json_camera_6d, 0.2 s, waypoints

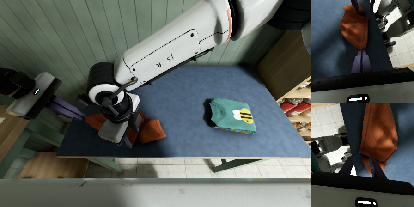R -83 118 424, 1 59 81, 30 -77 56, 50. L -269 51 438, 43 53 74, -16 84 -51, 3. Base. Head 0 54. Camera 480, 0 -58 -81
{"right": {"position": [-0.083, 0.118, 0.424], "rotation": [-0.953, -0.239, 0.185, 0.302, -0.774, 0.556], "gripper": 0.050}, "left": {"position": [-0.269, 0.051, 0.438], "rotation": [0.890, -0.100, -0.444, -0.160, 0.844, -0.512], "gripper": 0.003}, "base": [0.000, 0.000, 0.000], "head": [-0.002, 0.950]}

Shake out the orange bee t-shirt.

{"right": {"position": [-0.089, 0.123, 0.431], "rotation": [-0.949, -0.255, 0.185, 0.315, -0.769, 0.556], "gripper": 0.050}, "left": {"position": [-0.269, 0.051, 0.438], "rotation": [0.890, -0.100, -0.445, -0.161, 0.844, -0.512], "gripper": 0.000}, "base": [0.000, 0.000, 0.000], "head": [-0.001, 0.950]}
